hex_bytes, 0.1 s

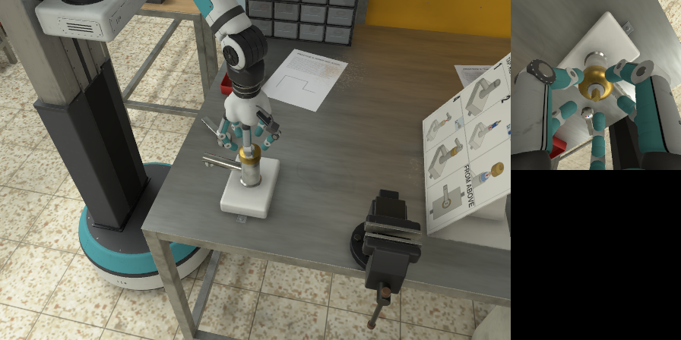R -30 700 723, 0 100 0, -93 0 37, 58, tips 0 -38 145, 34 -15 145, 25 27 145, -18 33 145, -37 -7 145. Base. Camera 878, -2 74 67, 100 2 0

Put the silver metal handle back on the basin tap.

7EE80D7A18038017E49D48008008008008008008008008007F37F88018037F3801800800800
